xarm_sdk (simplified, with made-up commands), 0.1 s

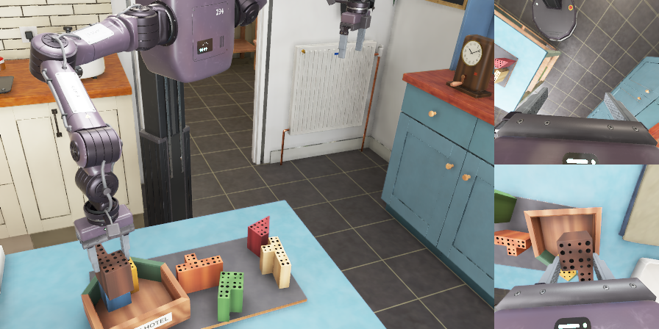R 383 -612 189, -1 1 -100, -28 -96 -1, 58. L 465 300 496, 0 0 -100, 0 100 0, 110. Camera 1060 -1016 869, -52 69 -50, 79 62 3
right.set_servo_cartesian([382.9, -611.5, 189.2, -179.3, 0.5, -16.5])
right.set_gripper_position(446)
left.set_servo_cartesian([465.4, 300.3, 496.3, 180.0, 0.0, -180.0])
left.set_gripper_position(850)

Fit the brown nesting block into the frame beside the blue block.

right.set_servo_cartesian([383.3, -636.7, 182.7, -179.3, 0.1, -19.0])
right.set_gripper_position(360)
left.set_servo_cartesian([465.8, 300.5, 495.8, 180.0, -0.1, -180.0])
